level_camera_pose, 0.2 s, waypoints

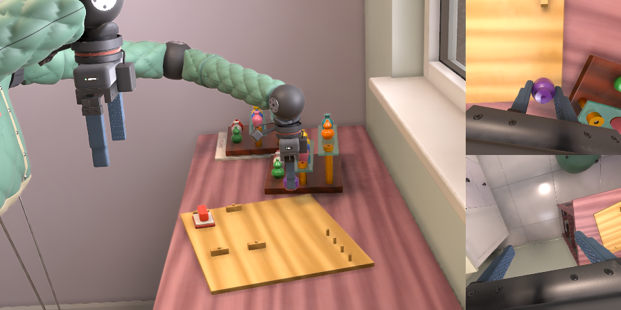R -195 283 944, 0 100 0, 4 0 100, 110. L 103 631 1671, 0 100 0, 6 0 100, 38. Base. Camera 1463, -2 31 95, 100 7 0
R451571486500600500504500600110 L526658668500600500506500600038 B500500500

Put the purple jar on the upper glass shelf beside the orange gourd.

L526657668500600500506500600034
